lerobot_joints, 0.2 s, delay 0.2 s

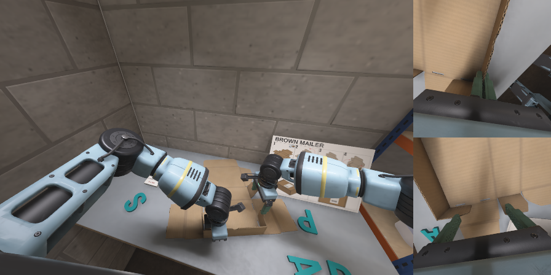R joints 85 35 -103 92 79 -71 -40, 454 -180 86, 1 1 -100, 98 18 1, 100. L joints 93 6 -122 102 78 -59 21, 318 -2 56, 0 -1 -100, -98 -20 0, 3. Torso joints 519. Base. Camera 93 10 660, 81 9 -58, 11 -99 0
{"right_j1.pos": 85.5, "right_j2.pos": 35.0, "right_j3.pos": -102.7, "right_j4.pos": 92.4, "right_j5.pos": 79.4, "right_j6.pos": -70.6, "right_j7.pos": -40.4, "right_grip.pos": 91, "left_j1.pos": 93.2, "left_j2.pos": 6.2, "left_j3.pos": -121.7, "left_j4.pos": 101.9, "left_j5.pos": 78.4, "left_j6.pos": -59.2, "left_j7.pos": 21.3, "left_grip.pos": 3, "t1.pos": 519.5, "forward.pos": 0.0, "left.pos": 0.0, "turn_left.pos": 0.0}

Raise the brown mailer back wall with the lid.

{"right_j1.pos": 87.8, "right_j2.pos": 33.8, "right_j3.pos": -102.0, "right_j4.pos": 89.7, "right_j5.pos": 82.5, "right_j6.pos": -73.1, "right_j7.pos": -31.3, "right_grip.pos": 79, "left_j1.pos": 92.3, "left_j2.pos": 6.0, "left_j3.pos": -122.2, "left_j4.pos": 100.7, "left_j5.pos": 77.8, "left_j6.pos": -58.8, "left_j7.pos": 22.1, "left_grip.pos": 0, "t1.pos": 518.0, "forward.pos": 0.0, "left.pos": 0.0, "turn_left.pos": 0.0}
